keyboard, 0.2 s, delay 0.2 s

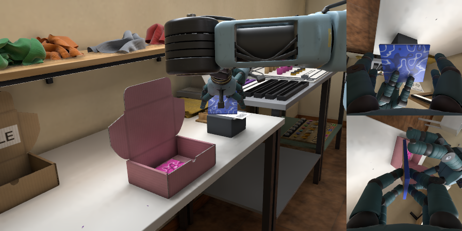R 159 242 994, -58 60 -55, -11 -73 -67, 1, tips 19 -7 131, 19 10 131, -19 9 131, -19 -8 131. L 148 255 956, 13 71 69, -98 0 19, 112, tips 18 65 131, 19 -65 131, -19 -65 131, -19 65 131. Base. Camera 428, -2 30 96, 100 5 0

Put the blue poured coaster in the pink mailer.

R> x1
